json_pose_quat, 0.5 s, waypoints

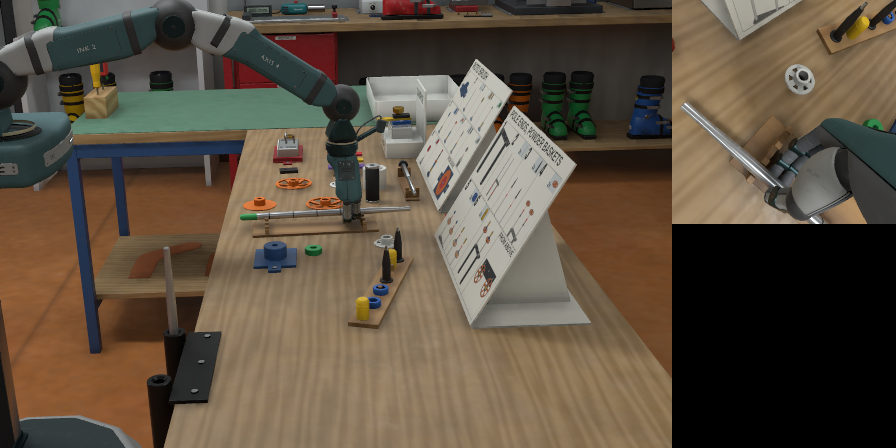R 712 127 31, -3 60 -80, 4 -80 -60, 9, tips 15 36 124, 24 59 126, 6 60 125. Base. Camera 644 -1673 631, 2 94 -33, 100 -3 -2
{"arm": {"position": [0.712, 0.127, 0.031], "rotation": [0.317, -0.948, -0.022, 0.007], "gripper": 0.009, "thumb": [0.015, 0.036, 0.124], "index": [0.024, 0.059, 0.126], "middle": [0.006, 0.060, 0.125]}, "base": [0.000, 0.000, 0.000]}

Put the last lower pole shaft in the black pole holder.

{"arm": {"position": [0.711, 0.126, 0.057], "gripper": 0.000, "thumb": [0.018, 0.059, 0.115], "index": [0.022, 0.046, 0.121], "middle": [0.005, 0.050, 0.121]}}
